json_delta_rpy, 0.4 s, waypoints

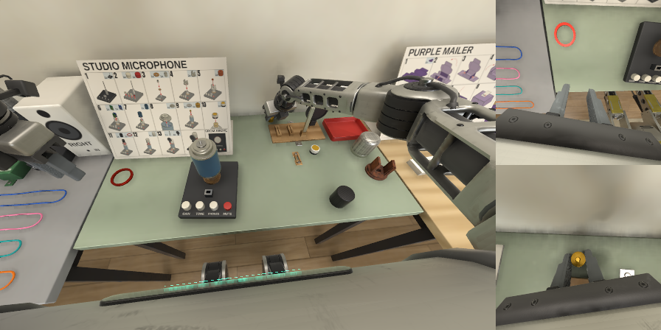R 666 -165 20, 48 13 -86, 26 -97 0, 24. L 330 340 191, 0 0 -100, -26 -97 0, 32. Base. Head -6 55. Camera 112 -8 476, 57 -6 -82, -11 -99 0

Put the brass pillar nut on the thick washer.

{"right": {"position": {"x": -15.4, "y": 13.9, "z": 49.1}, "grip": 0.00}, "left": {"position": {"x": -0.2, "y": -0.1, "z": -0.3}}, "base": {"forward": 0.0, "left": -0.1, "turn_left": 0.0}}
